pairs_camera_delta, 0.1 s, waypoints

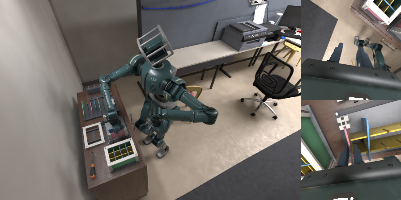R -263 249 1264, 1 69 72, -38 -67 64, 14. L 33 218 1033, 0 69 72, -67 -54 52, 44. Base. Camera 1975, -1 -69 -72

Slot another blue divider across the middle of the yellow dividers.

R: position x=-3 y=-21 z=-11 rotation rx=+0.0 ry=+0.1 rz=+0.0 | L: position x=-1 y=-1 z=+0 rotation rx=+0.1 ry=+0.0 rz=+0.0 | base forward=+0 left=+1 turn_left=+0.0
